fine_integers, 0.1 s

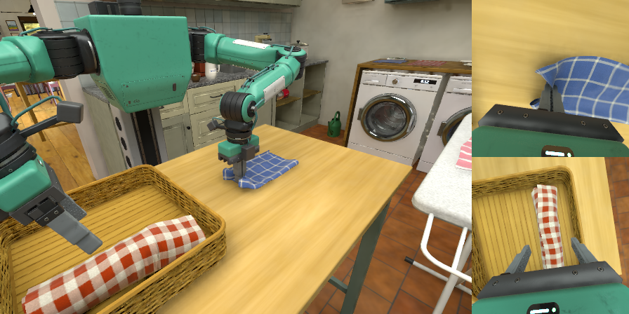R 636 -368 138, 8 34 -94, 100 0 8, 85. L 558 17 13, 0 0 -100, 0 100 0, 2. Base. Camera 985 -371 380, -67 59 -46, 67 74 -3
63622,-36775,13776,-20509,-20858,-4415,8459,55791,1682,1347,23,-31412,-4,239,0,0,0

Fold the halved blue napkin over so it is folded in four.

63625,-36770,13779,-20506,-20856,-4410,8459,55765,1718,955,30,-31397,6,0,-8,16,3
